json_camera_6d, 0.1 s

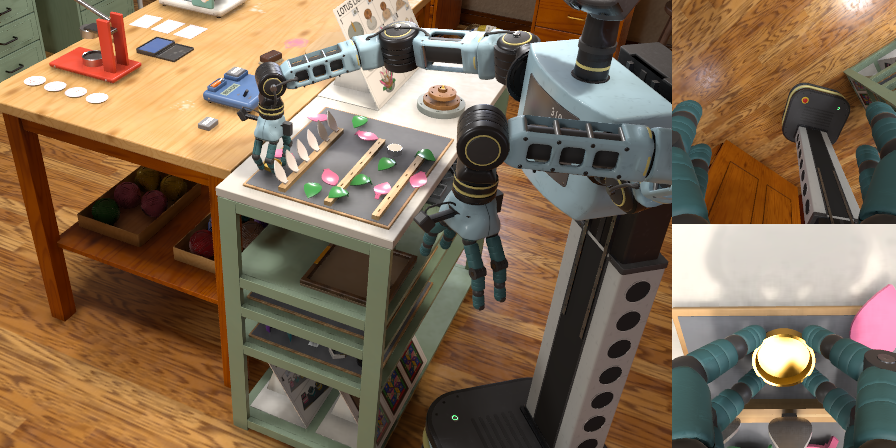R -155 -149 1946, -3 81 59, 43 -52 74, 25, tips 19 -20 130, 19 21 131, -19 21 131, -19 -22 131. L 182 66 1156, -3 81 59, -48 -53 70, 112, tips 19 66 131, 19 -66 131, -19 -66 131, -19 66 131. Base. Camera 1918, 3 -81 -59
{"right": {"position": [-0.155, -0.149, 1.946], "rotation": [-0.902, -0.275, 0.332, 0.431, -0.523, 0.736], "gripper": 0.025, "thumb": [0.019, -0.020, 0.130], "index": [0.019, 0.021, 0.131], "middle": [-0.019, 0.021, 0.131], "ring": [-0.019, -0.022, 0.131]}, "left": {"position": [0.182, 0.066, 1.156], "rotation": [-0.875, 0.265, -0.404, -0.482, -0.529, 0.698], "gripper": 0.112, "thumb": [0.019, 0.066, 0.131], "index": [0.019, -0.066, 0.131], "middle": [-0.019, -0.066, 0.131], "ring": [-0.019, 0.066, 0.131]}, "base": [0.000, 0.000, 0.000]}

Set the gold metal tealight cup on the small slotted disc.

{"right": {"position": [-0.153, -0.156, 1.942], "rotation": [-0.902, -0.274, 0.333, 0.430, -0.516, 0.741], "gripper": 0.010, "thumb": [0.018, -0.011, 0.127], "index": [0.019, 0.005, 0.125], "middle": [-0.019, 0.003, 0.125], "ring": [-0.019, -0.006, 0.126]}, "left": {"position": [0.182, 0.066, 1.156], "rotation": [-0.875, 0.265, -0.404, -0.482, -0.529, 0.698], "gripper": 0.112, "thumb": [0.019, 0.066, 0.131], "index": [0.019, -0.066, 0.131], "middle": [-0.019, -0.066, 0.131], "ring": [-0.019, 0.066, 0.131]}, "base": [0.000, 0.000, 0.000]}
